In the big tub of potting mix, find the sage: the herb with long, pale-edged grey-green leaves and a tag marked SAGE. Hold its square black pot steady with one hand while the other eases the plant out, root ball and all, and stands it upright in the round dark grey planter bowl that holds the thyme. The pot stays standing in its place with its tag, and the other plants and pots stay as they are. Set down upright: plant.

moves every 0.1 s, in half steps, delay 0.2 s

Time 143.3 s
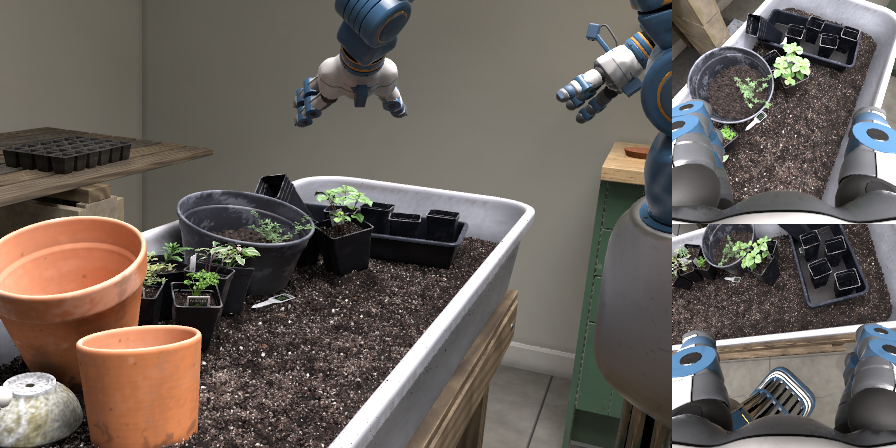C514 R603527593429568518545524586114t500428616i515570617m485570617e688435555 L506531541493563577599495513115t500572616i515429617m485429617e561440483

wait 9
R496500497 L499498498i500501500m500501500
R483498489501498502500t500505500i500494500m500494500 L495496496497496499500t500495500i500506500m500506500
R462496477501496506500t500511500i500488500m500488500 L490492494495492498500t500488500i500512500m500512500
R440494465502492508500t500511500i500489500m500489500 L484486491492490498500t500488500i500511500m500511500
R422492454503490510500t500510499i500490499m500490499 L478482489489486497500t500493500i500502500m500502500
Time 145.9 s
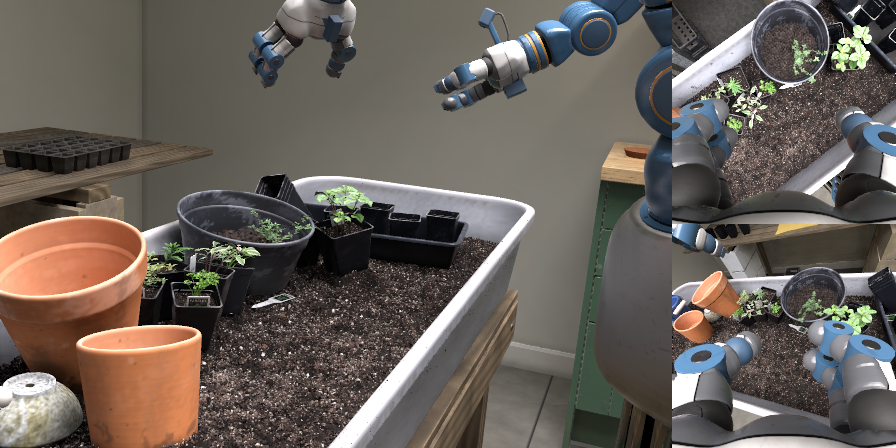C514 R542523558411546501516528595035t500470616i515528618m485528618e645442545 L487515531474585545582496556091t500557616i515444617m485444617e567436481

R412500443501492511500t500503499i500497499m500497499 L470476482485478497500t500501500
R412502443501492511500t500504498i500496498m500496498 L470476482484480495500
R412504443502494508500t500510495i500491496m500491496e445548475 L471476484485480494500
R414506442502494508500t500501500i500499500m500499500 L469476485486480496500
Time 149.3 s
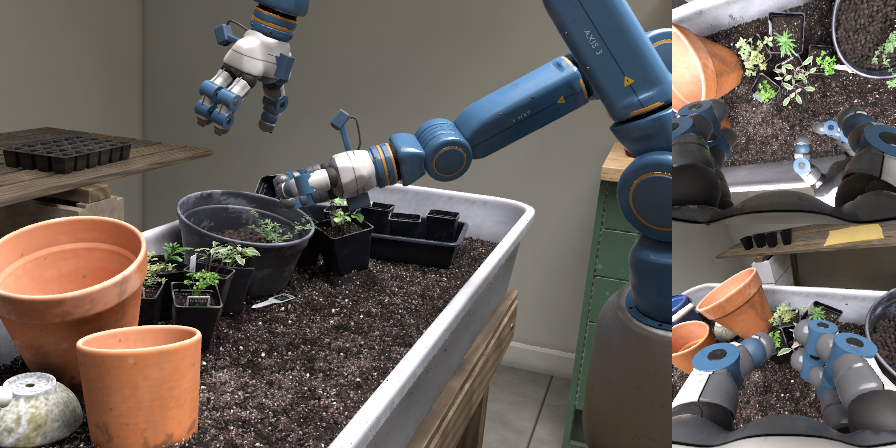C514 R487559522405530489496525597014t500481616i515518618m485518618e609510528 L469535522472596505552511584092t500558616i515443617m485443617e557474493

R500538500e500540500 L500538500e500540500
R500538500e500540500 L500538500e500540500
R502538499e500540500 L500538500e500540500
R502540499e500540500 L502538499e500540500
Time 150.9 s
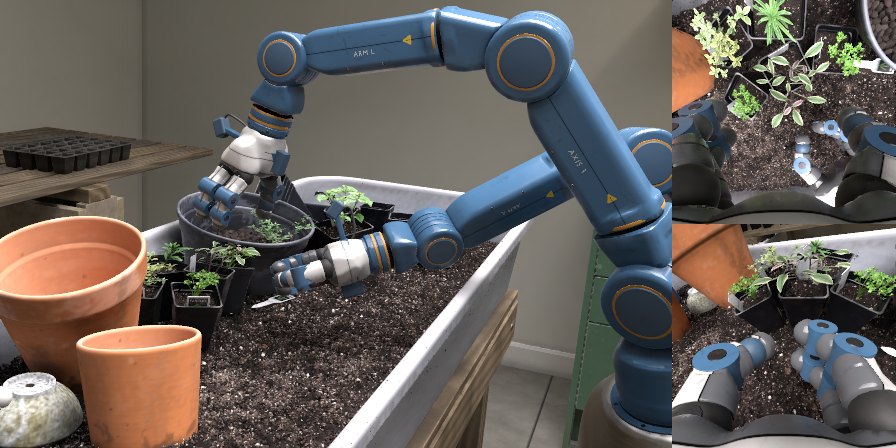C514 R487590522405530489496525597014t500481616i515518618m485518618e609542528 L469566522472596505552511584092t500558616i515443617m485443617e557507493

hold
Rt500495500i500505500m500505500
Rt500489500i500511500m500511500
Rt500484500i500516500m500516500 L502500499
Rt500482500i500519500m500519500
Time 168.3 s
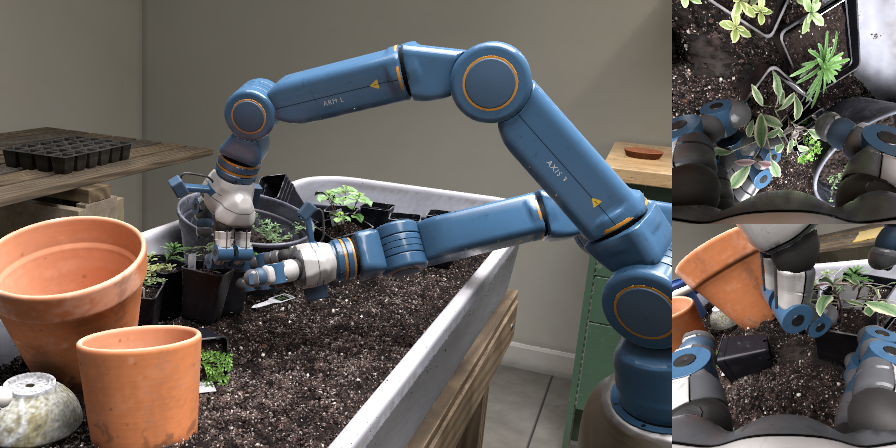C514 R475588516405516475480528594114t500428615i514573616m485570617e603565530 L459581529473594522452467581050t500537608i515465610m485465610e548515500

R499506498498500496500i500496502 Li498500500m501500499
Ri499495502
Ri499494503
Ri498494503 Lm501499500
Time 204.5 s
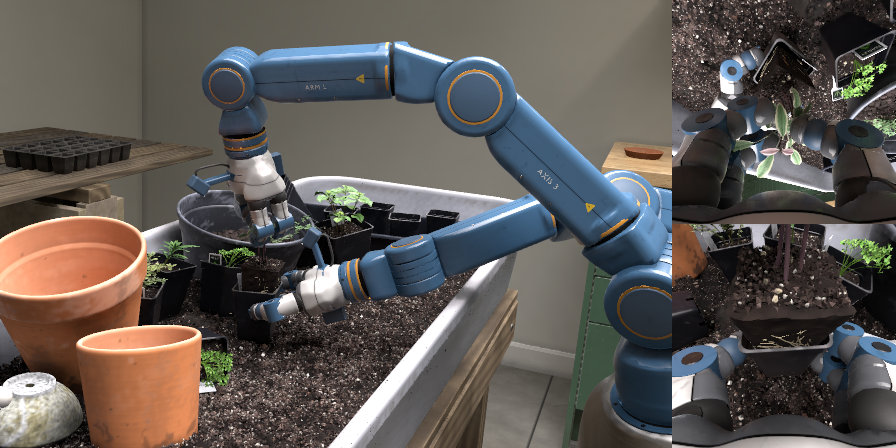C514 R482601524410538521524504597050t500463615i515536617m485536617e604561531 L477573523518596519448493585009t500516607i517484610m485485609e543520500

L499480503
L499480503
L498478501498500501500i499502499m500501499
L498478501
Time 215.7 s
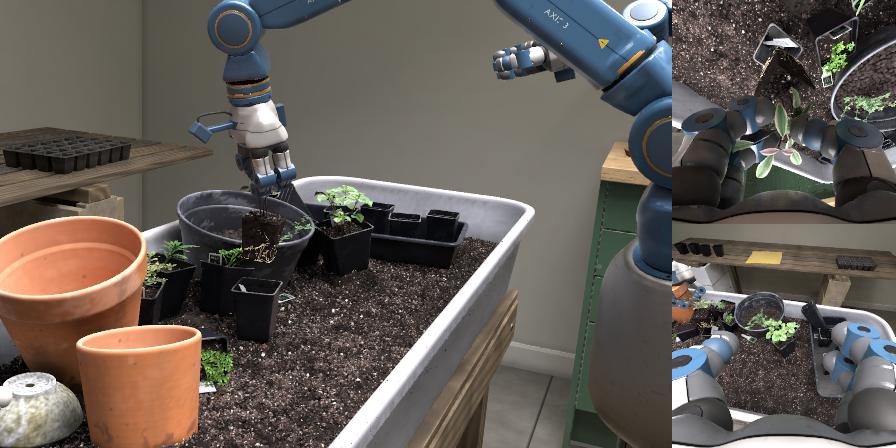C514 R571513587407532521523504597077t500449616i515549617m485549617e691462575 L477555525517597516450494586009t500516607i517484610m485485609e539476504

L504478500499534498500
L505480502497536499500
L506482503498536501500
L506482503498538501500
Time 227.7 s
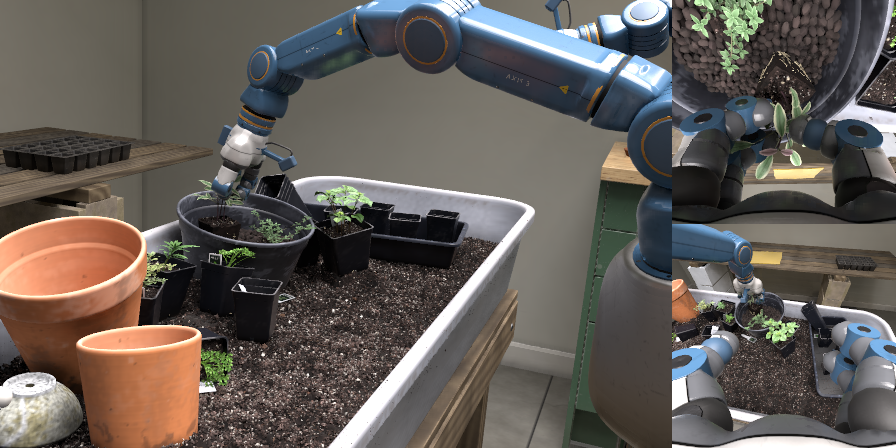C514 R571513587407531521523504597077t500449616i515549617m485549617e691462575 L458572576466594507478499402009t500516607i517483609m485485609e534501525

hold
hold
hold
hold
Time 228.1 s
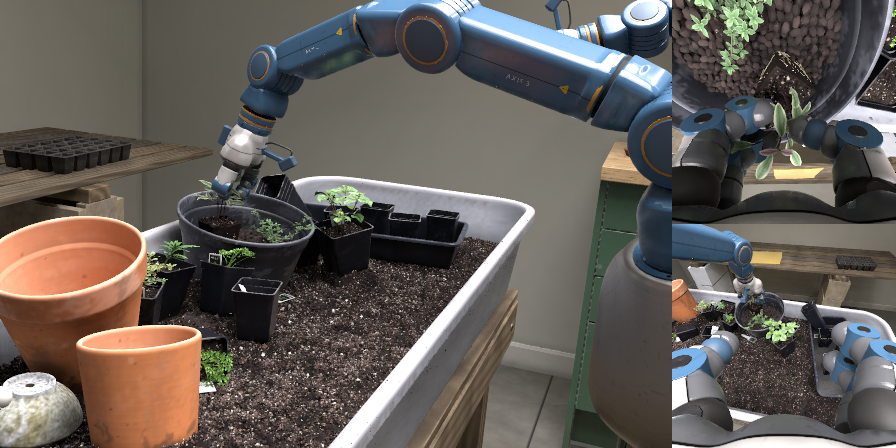C514 R571513587407531521523504597077t500449616i515549617m485549617e691462575 L458572576466594507478499402009t500516607i517483609m485485609e534501525

hold
hold
hold
hold
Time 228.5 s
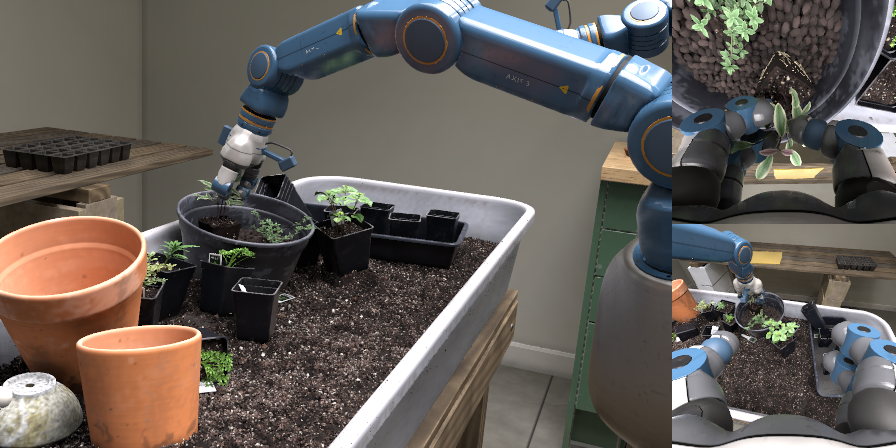C514 R571513587407531521523504597077t500449616i515549617m485549617e691462575 L458572576466594507478499402009t500516607i517483609m485485609e534501525

hold
hold
hold
hold
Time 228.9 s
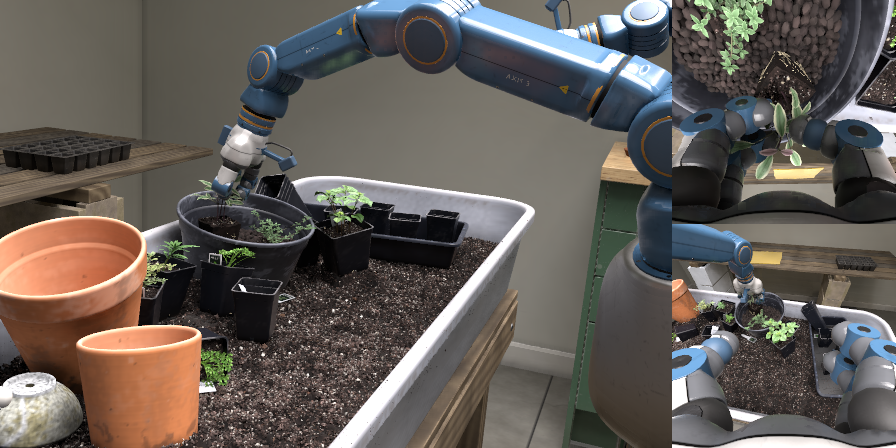C514 R571513587407531521523504597077t500449616i515549617m485549617e691462575 L458572576466594507478499402009t500516607i517483609m485485609e534501525

hold
hold
hold
hold
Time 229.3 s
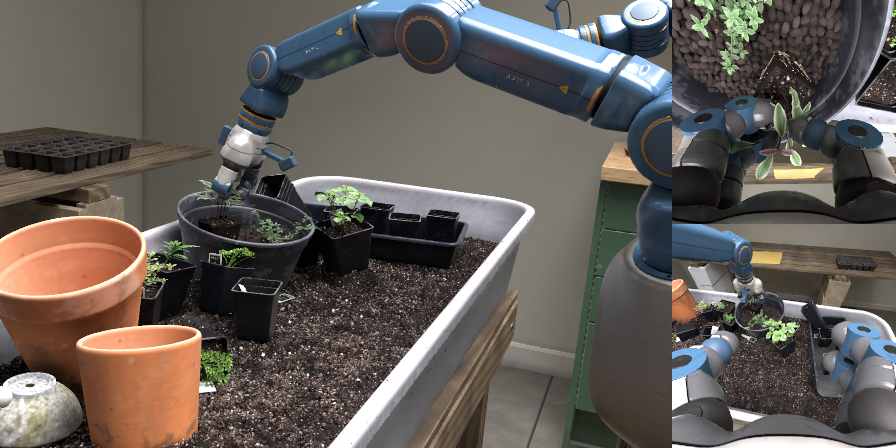C514 R571513587407531521523504597077t500449616i515549617m485549617e691462575 L458572576466594507478499402009t500516607i517483609m485485609e534501525

hold
hold
hold
hold
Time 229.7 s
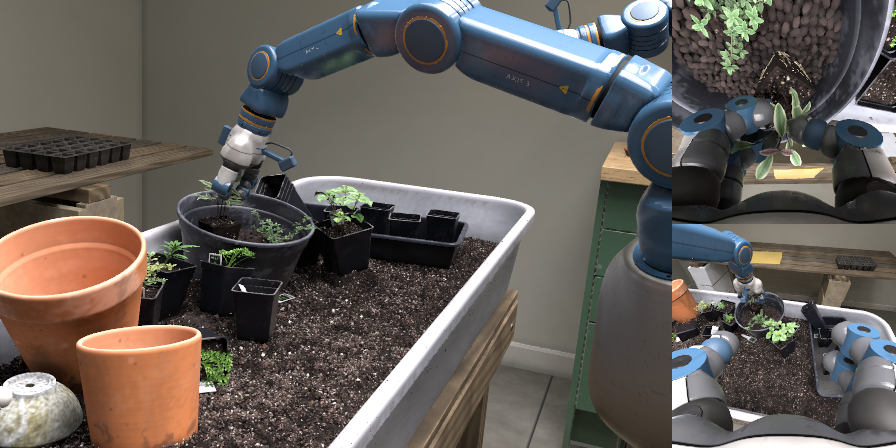C514 R571513587407531521523504597077t500449616i515549617m485549617e691462575 L458572576466594507478499402009t500516607i517483609m485485609e534501525

L500502500501496502500
L500506500504494503500
L500506500504494503500
L501506497501492502500
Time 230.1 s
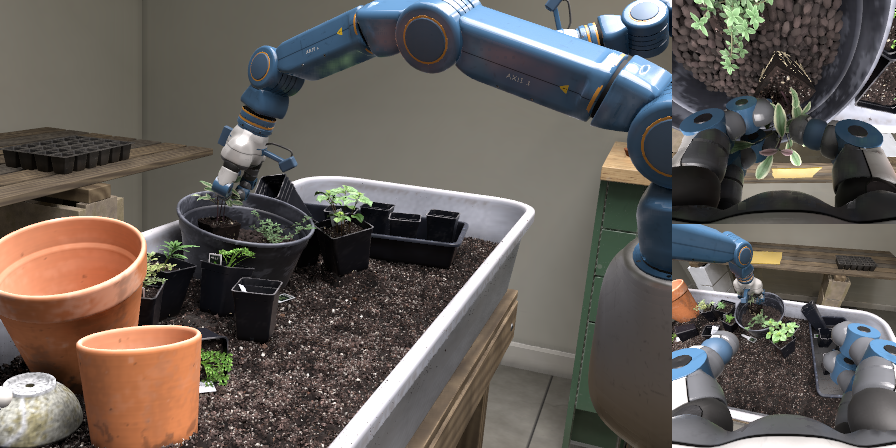C514 R571513587407531521523504597077t500449616i515549617m485549617e691462575 L458572576465594507480500402009t500516606i517483609m485485609e534501525

L500504500501494502500
hold
hold
hold
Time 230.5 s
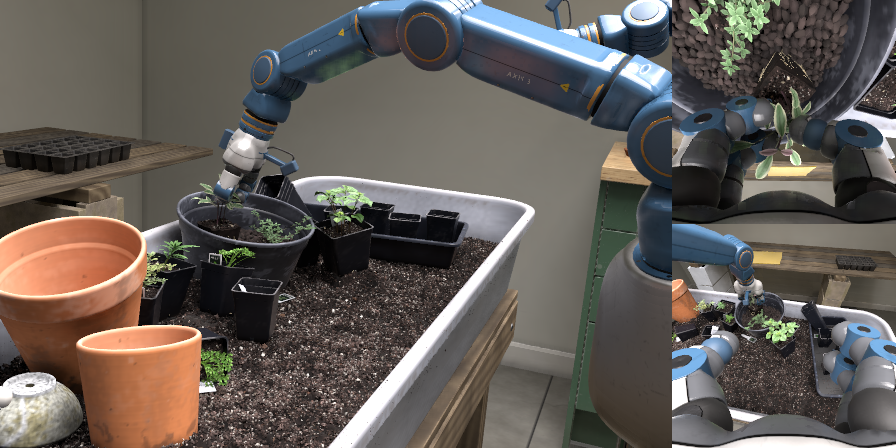C514 R571513587407531521523504597077t500449616i515549617m485549617e691462575 L458574576464593507485501401009t500516606i517483609m485485609e535500525

hold
hold
hold
hold
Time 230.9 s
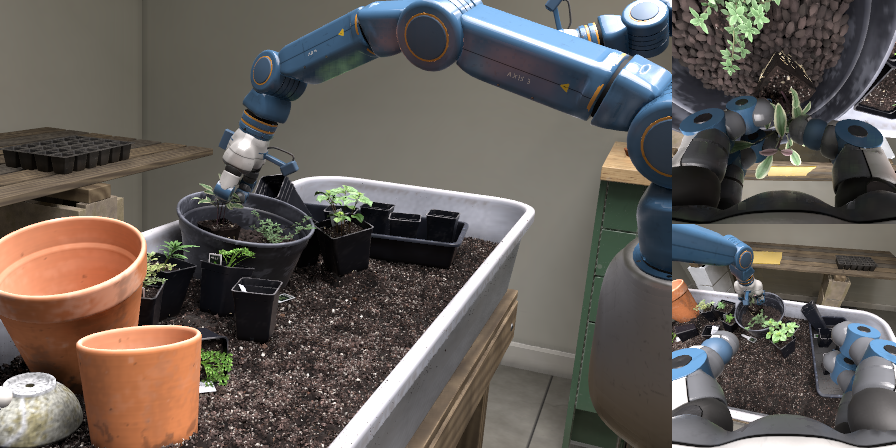C514 R571513587407531521523504597077t500449616i515549617m485549617e691462575 L458574576464593507485501401009t500516606i517483609m485485609e535500525

hold
hold
hold
hold
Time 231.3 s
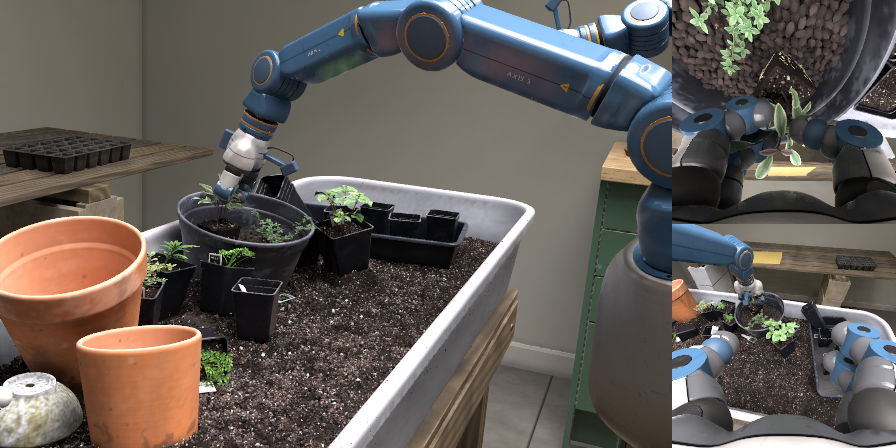C514 R571513587407531521523504597077t500449616i515549617m485549617e691462575 L458574576464593507485501401009t500516606i517483609m485485609e535500525

hold
Lt500498499i499502500m501501499
hold
hold
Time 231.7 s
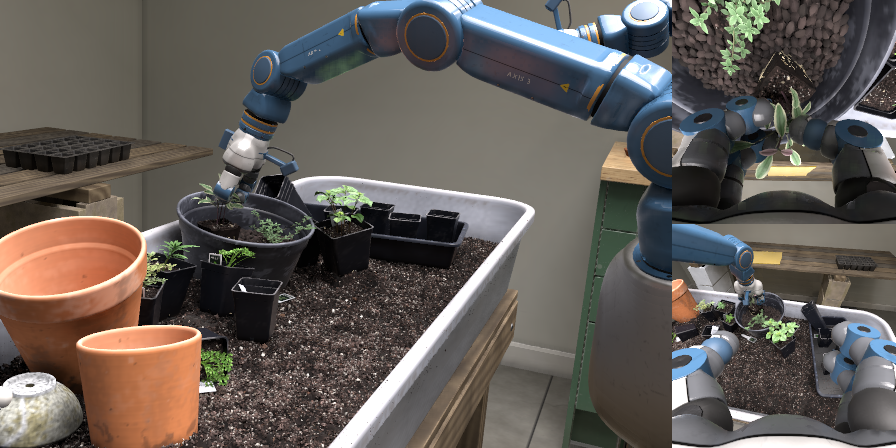C514 R571513587407531521523504597077t500449616i515549617m485549617e691462575 L458574576464593507485501401009t500516606i517483609m485485609e535500525

hold
hold
hold
hold
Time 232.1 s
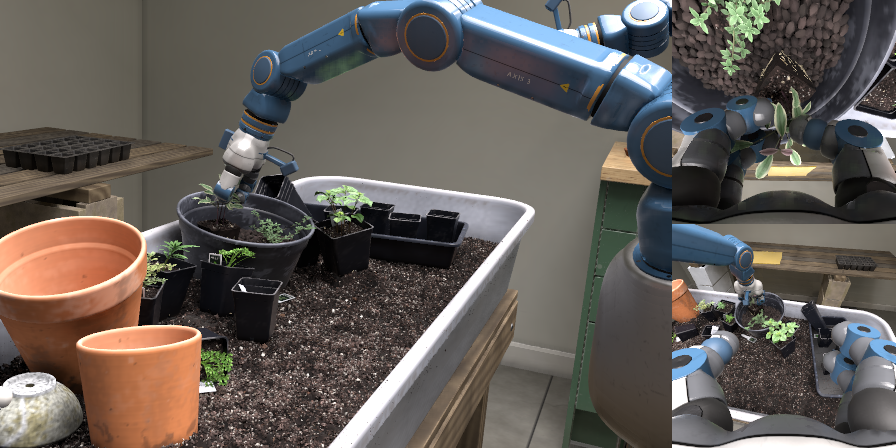C514 R571513587407531521523504597077t500449616i515549617m485549617e691462575 L458574576464593507485501401009t500516607i517484610m485486608e535500525

hold
hold
hold
hold
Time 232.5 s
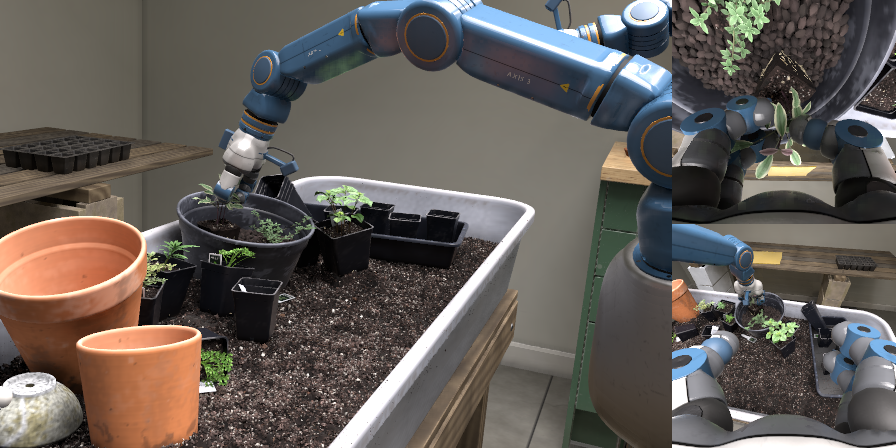C514 R571513587407531521523504597077t500449616i515549617m485549617e691462575 L458574576464593507485501401009t500516607i517484610m485486608e535500525

hold
hold
hold
hold
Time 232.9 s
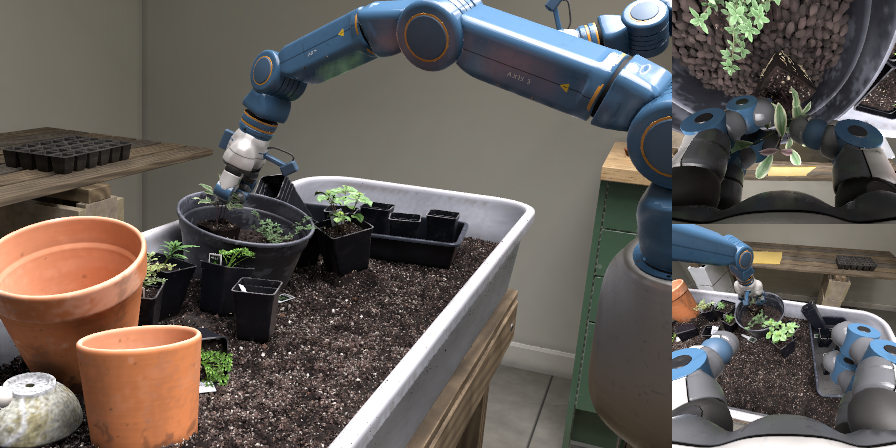C514 R571513587407531521523504597077t500449616i515549617m485549617e691462575 L458574576464593507485501401009t500516607i517484610m485486608e535500525

hold
hold
hold
hold
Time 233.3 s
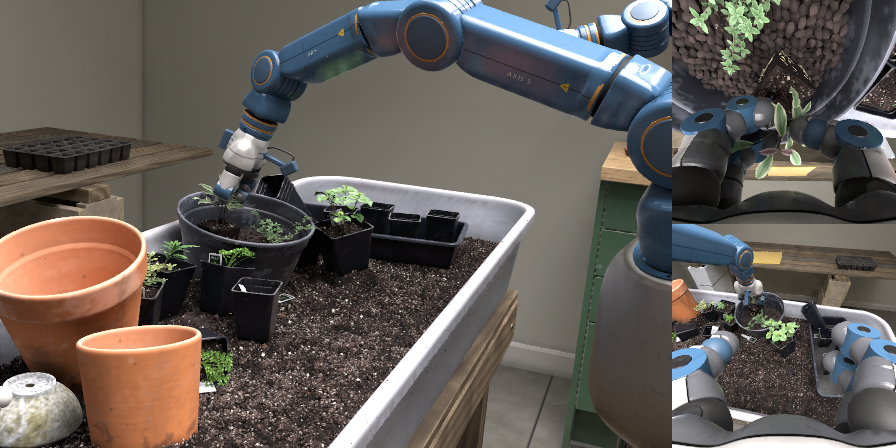C514 R571513587407531521523504597077t500449616i515549617m485549617e691462575 L458574576464593507485501401009t500516607i517484610m485486608e535500525

hold
hold
L501504497504494503500
L501508497505488504500
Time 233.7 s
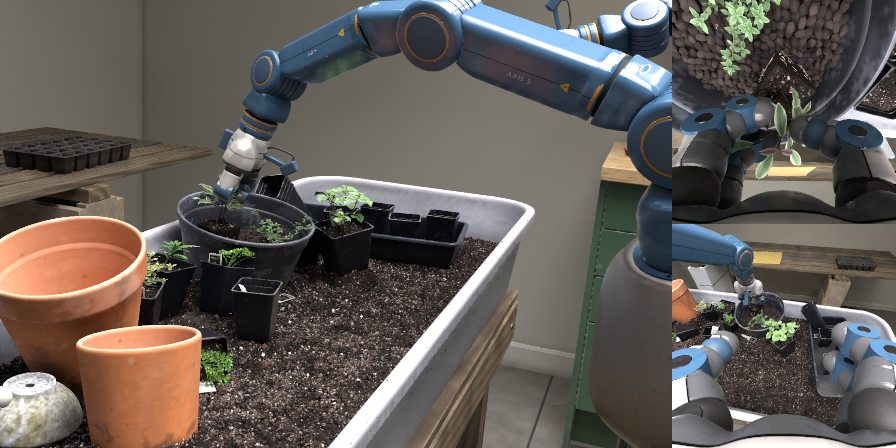C514 R571513587407531521523504597077t500449616i515549617m485549617e691462575 L458574576464593507485501401009t500516607i517484610m485486608e535500525

L500508500505488504500
L500506500505490504500
L500504500504492503500
L500504500504492503500
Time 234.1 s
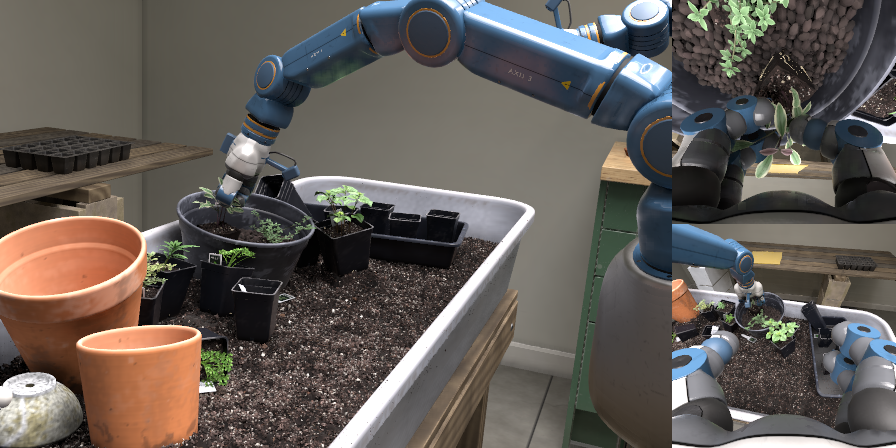C514 R571513587407531521523504597077t500449616i515549617m485549617e691462575 L458575576461592507492504400009t500516607i517484610m485486608e535499526

L500504500
L500502500501498502500
L500502500500498500500
hold
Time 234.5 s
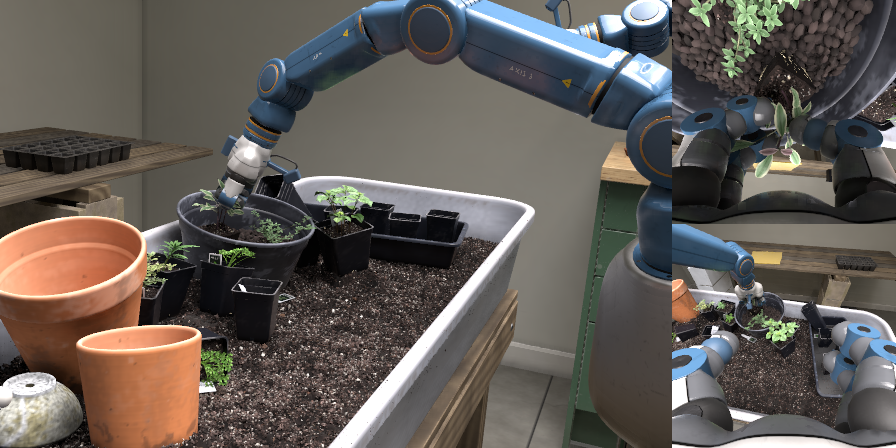C514 R571513587407531521523504597077t500449616i515549617m485549617e691462575 L458576576459591507496506400009t500516607i517484610m485485608e536498526

hold
hold
hold
L500504500504494503500e498500496
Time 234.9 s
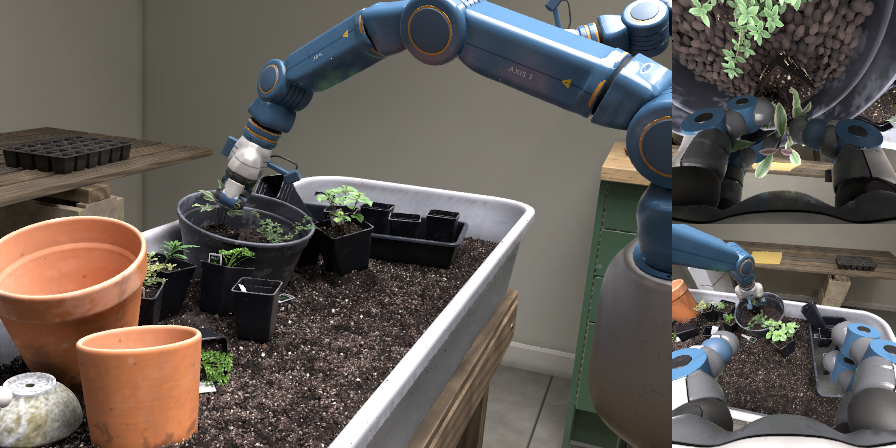C514 R571513587407531521523504597077t500449616i515549617m485549617e691462575 L458576576459591506497506400009t500516607i517484610m485485608e536499526

L500508500507488505500
L500510500507486505500
L500508500505486504500
L501508502505488504500
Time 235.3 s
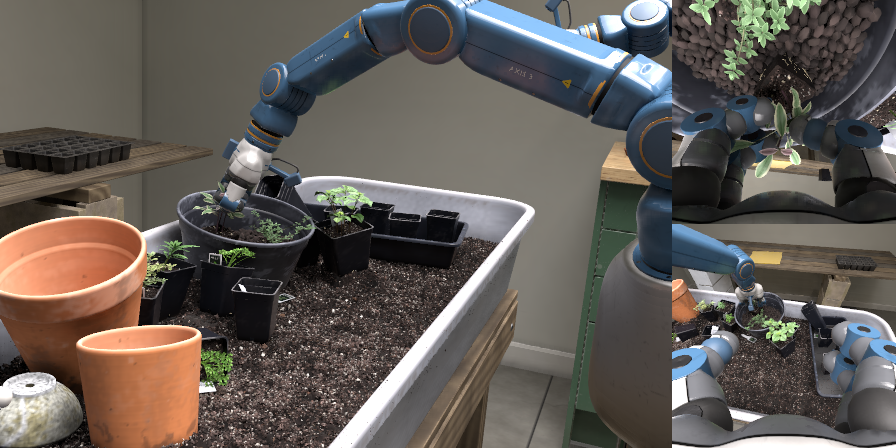C514 R571513587407531521523504597077t500449616i515549617m485549617e691462575 L458577576457590507503509400009t500516607i517484610m485485608e536498526

L501508502505490504500
hold
L500502500501496502500i497502499
hold
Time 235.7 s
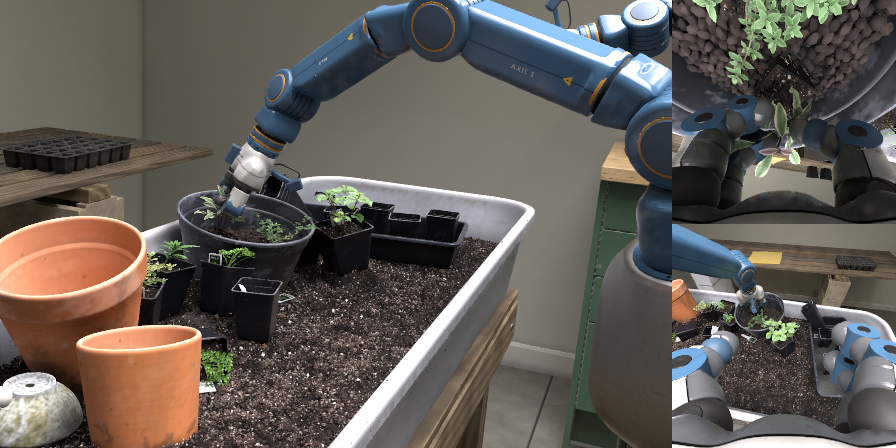C514 R571513587407531521523504597077t500449616i515549617m485549617e691462575 L458579576454588506511512401009t500516607i517484610m485485609e537498528

hold
hold
L499504498
L500508500
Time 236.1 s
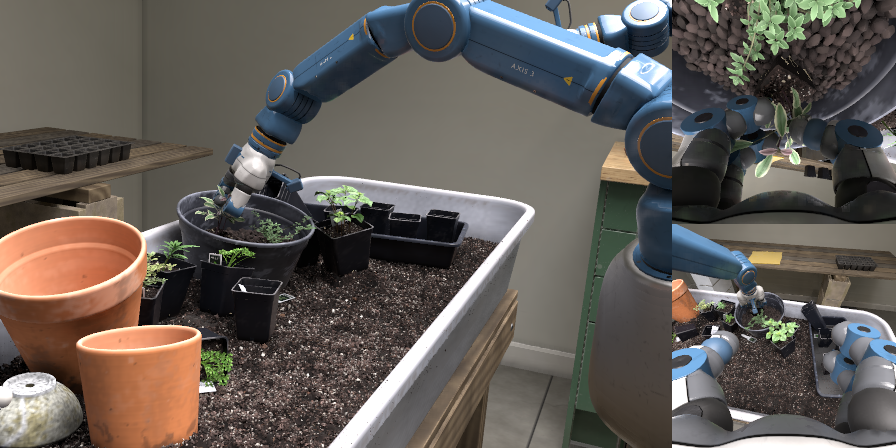C514 R571513587407531521523504597077t500449616i515549617m485549617e691462575 L458579576453588505512512402009t500516607i517484610m485485609e537498528

L500508500
L500506500
L499504498
hold
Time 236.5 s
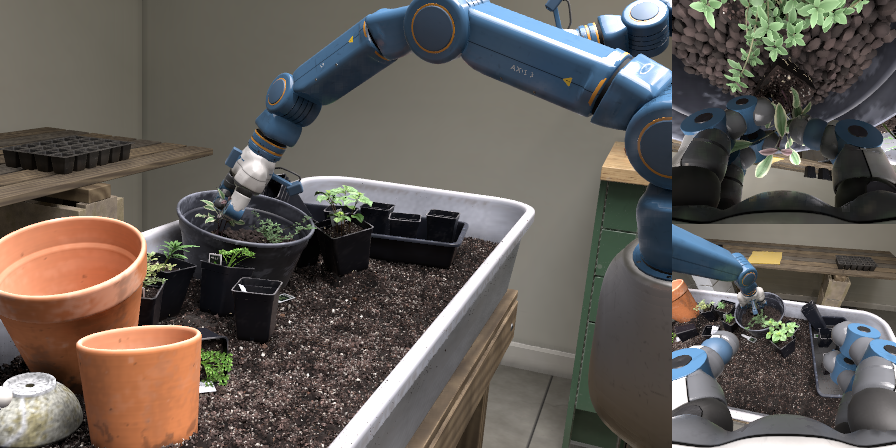C514 R571513587407531521523504597077t500449616i515549617m485549617e691462575 L458580576453588505512512402009t500516607i517484610m485485609e537499529

hold
hold
L500504500
L500506500
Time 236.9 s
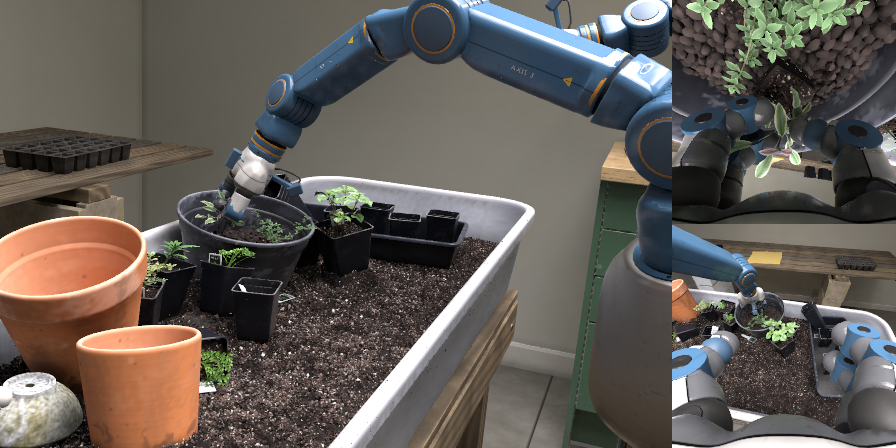C514 R571513587407531521523504597077t500449616i515549617m485549617e691462575 L458581576453588505512512402009t500516607i517484610m485485609e537499529

L499508498
hold
hold
hold
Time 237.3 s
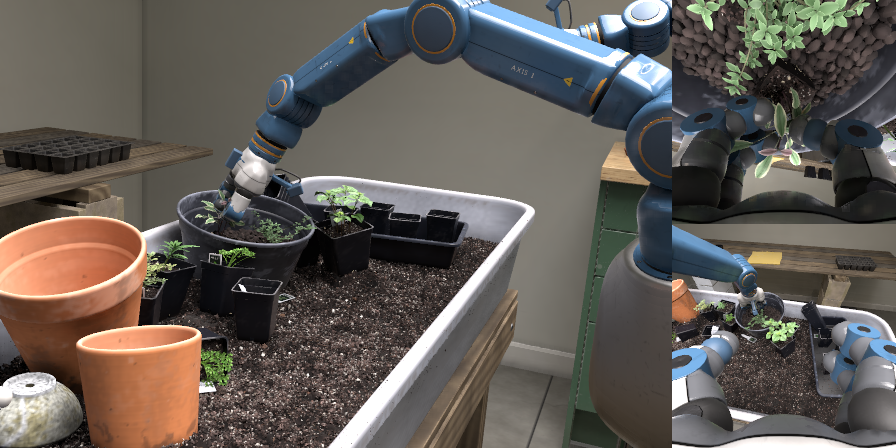C514 R571513587407531521523504597077t500449616i515549617m485549617e691462575 L458581576453588505512513402009t500516606i517484609m485485608e537499529

hold
hold
hold
hold
hold
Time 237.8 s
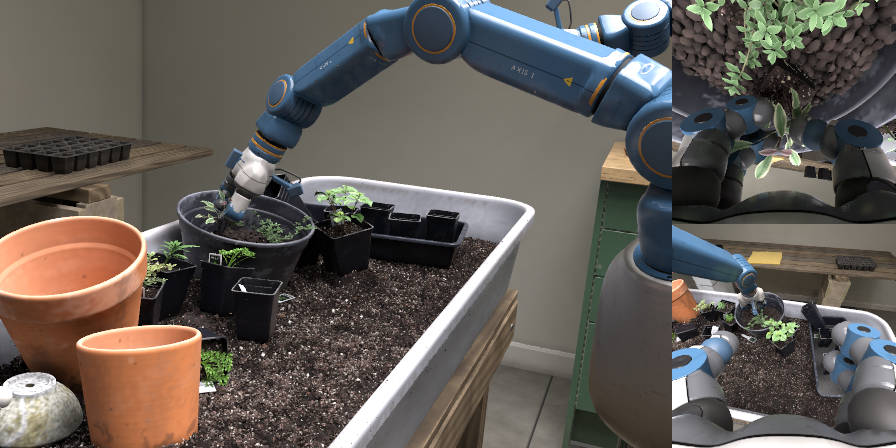C514 R571513587407531521523504597077t500449616i515549617m485549617e691462575 L458581576453588505512513402009t500516606i517484609m485485608e537499529

hold
hold
hold
hold
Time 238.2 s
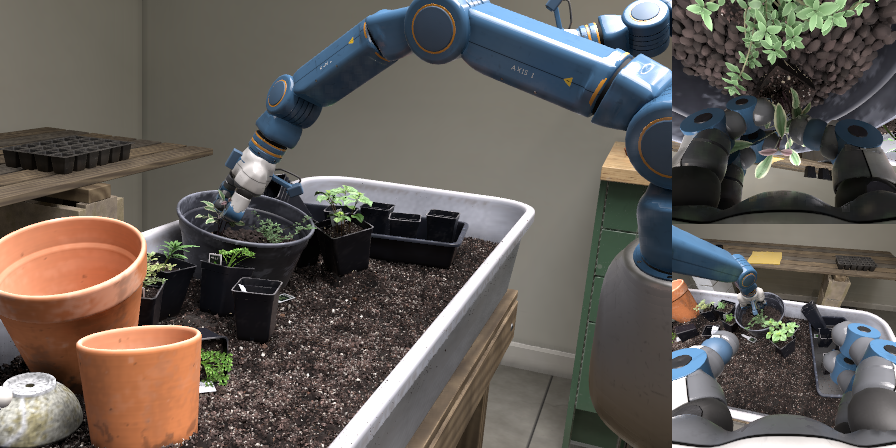C514 R571513587407531521523504597077t500449616i515549617m485549617e691462575 L458581576453588505512513402009t500516606i517484609m485485608e537499529

hold
hold
hold
hold
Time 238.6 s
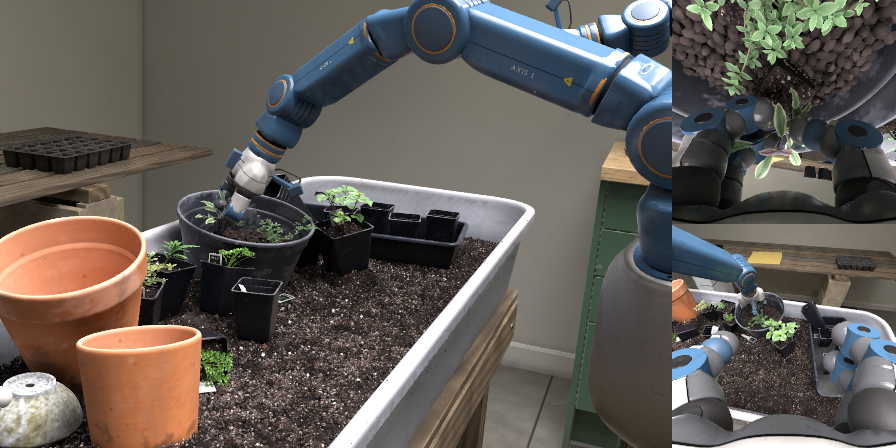C514 R571513587407531521523504597077t500449616i515549617m485549617e691462575 L458581576453588505512513402009t500516606i517484609m485485608e537499529

hold
hold
hold
hold
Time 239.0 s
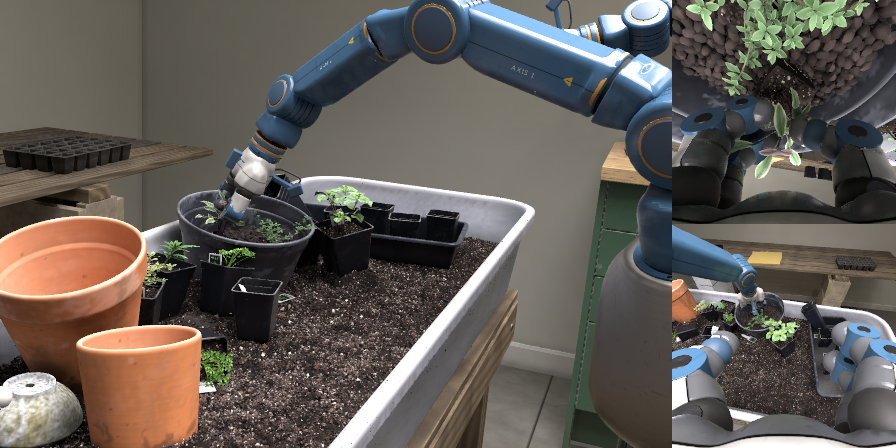C514 R571513587407531521523504597077t500449616i515549617m485549617e691462575 L458581576453588505512513402009t500516606i517484609m485485608e537499529

hold
hold
hold
hold
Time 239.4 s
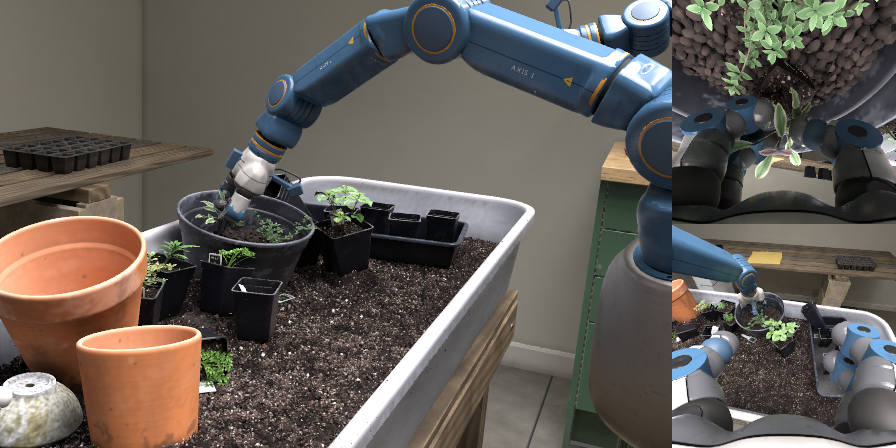C514 R571513587407531521523504597077t500449616i515549617m485549617e691462575 L458581576453588505512513402009t500516606i517484609m485485608e537499529

hold
hold
hold
hold
hold
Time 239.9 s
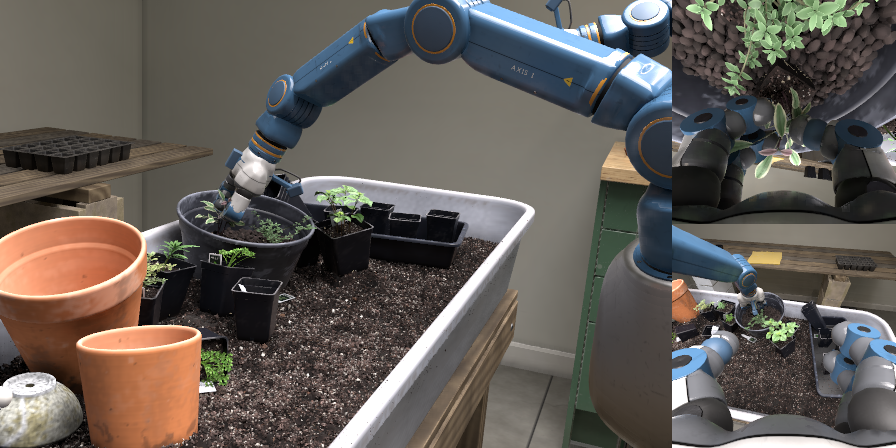C514 R571513587407531521523504597077t500449616i515549617m485549617e691462575 L458581576453588505512513402009t500516606i517484609m485485608e537499529

Lm500502499
hold
hold
hold
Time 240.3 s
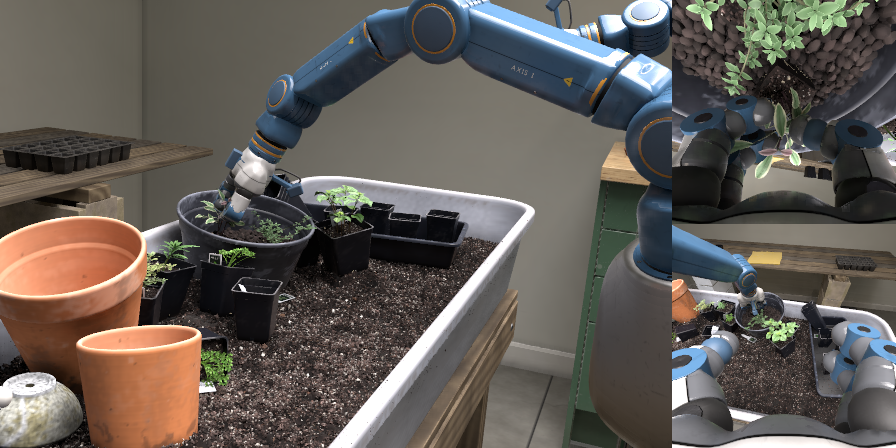C514 R571513587407531521523504597077t500449616i515549617m485549617e691462575 L458581576453588505512513402009t500516606i517484609m485485608e537499529

hold
hold
hold
hold
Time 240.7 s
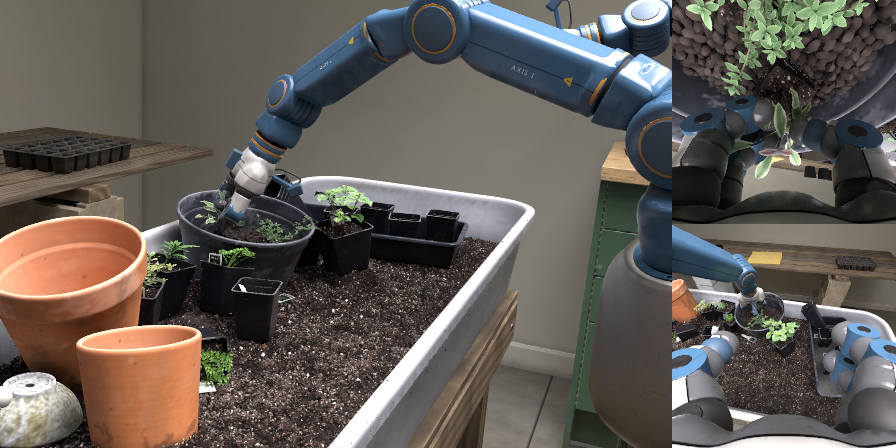C514 R571513587407531521523504597077t500449616i515549617m485549617e691462575 L458581576453588505512513402009t500516606i517484609m485486608e537499529

hold
hold
hold
hold
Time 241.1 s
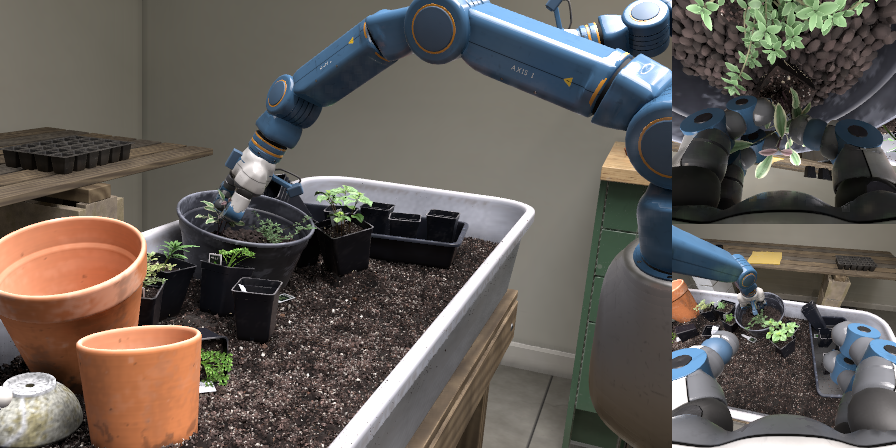C514 R571513587407531521523504597077t500449616i515549617m485549617e691462575 L458581576453588505512513402009t500516606i517484609m485486608e537499529

hold
hold
hold
hold
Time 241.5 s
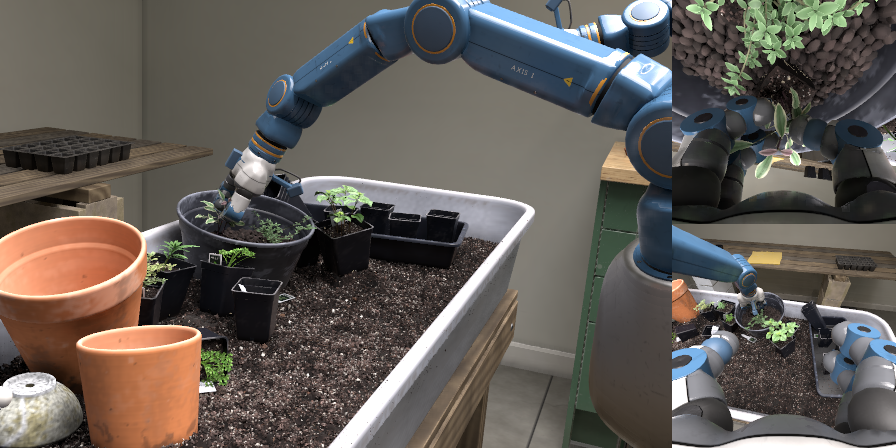C514 R571513587407531521523504597077t500449616i515549617m485549617e691462575 L458581576453588505512513402009t500516606i517484609m485486608e537499529

hold
hold
hold
hold
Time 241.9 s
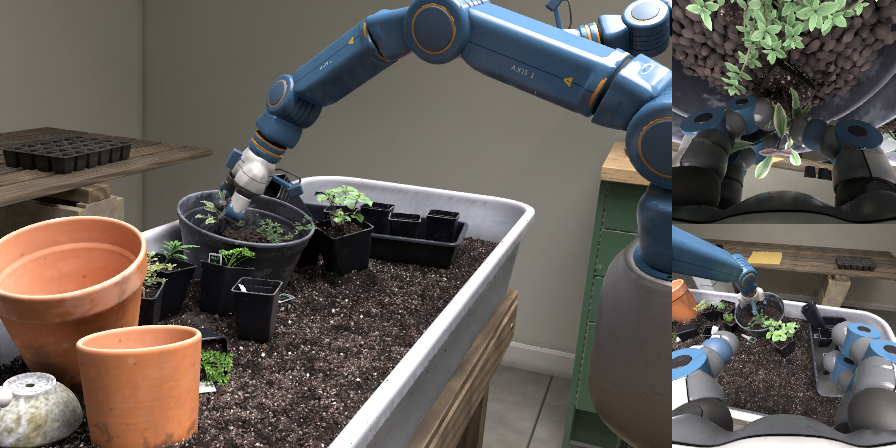C514 R571513587407531521523504597077t500449616i515549617m485549617e691462575 L458581576453588505512513402009t500516606i517484609m485486608e537499529

hold
hold
L498508501
hold
hold
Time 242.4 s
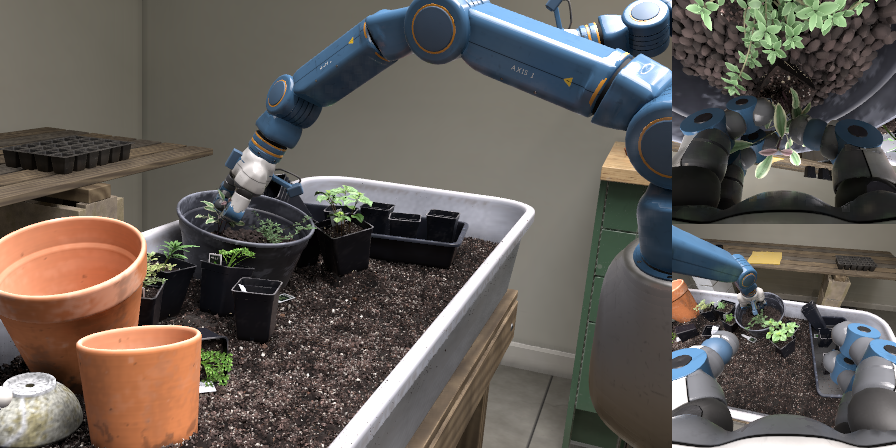C514 R571513587407531521523504597077t500449616i515549617m485549617e691462575 L458581576453588505512513402009t500516606i517484609m485486608e537499529

hold
hold
hold
hold
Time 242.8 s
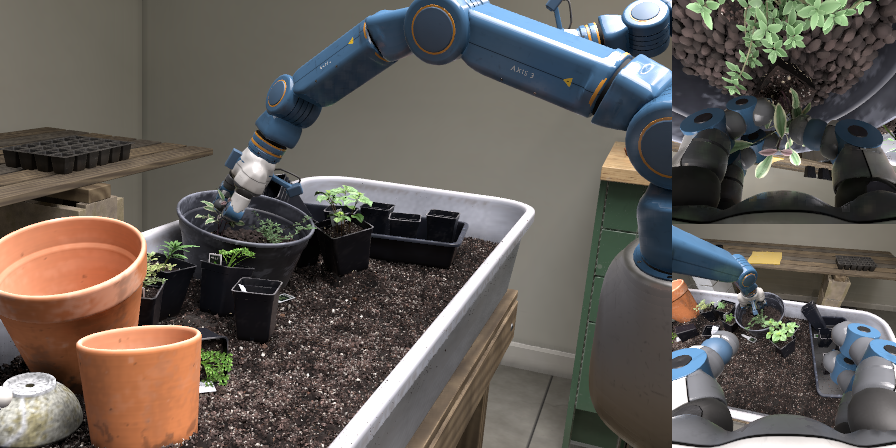C514 R571513587407531521523504597077t500449616i515549617m485549617e691462575 L458581576453588505512512402009t500516606i517484609m485486608e537499529

hold
hold
L497502499498502501500t500499500i498502499
L496498500495502503500t500499500i499501500m500501500
